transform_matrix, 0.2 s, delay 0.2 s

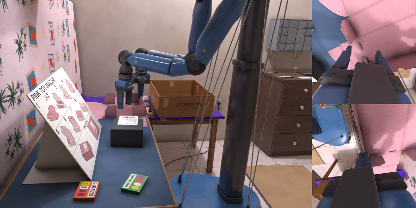R 419 -136 67, 2 0 -100, 100 1 2, 3. L 517 29 71, 4 0 -100, -53 -85 -2, 70. Base. Camera 593 1256 467, -18 -94 -30, -98 18 3
right matrix: -0.006 1.000 0.019 0.419 1.000 0.006 0.002 -0.136 0.002 0.019 -1.000 0.067; gripper: 0.003
left matrix: 0.847 -0.531 0.040 0.517 -0.531 -0.847 0.004 0.029 0.032 -0.025 -0.999 0.071; gripper: 0.070
base: 0.000 0.000 0.000

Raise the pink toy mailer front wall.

right matrix: 0.010 1.000 0.001 0.418 1.000 -0.010 -0.001 -0.137 -0.001 0.001 -1.000 0.052; gripper: 0.000
left matrix: 0.415 -0.909 0.026 0.557 -0.910 -0.415 0.009 0.047 0.002 -0.028 -1.000 0.094
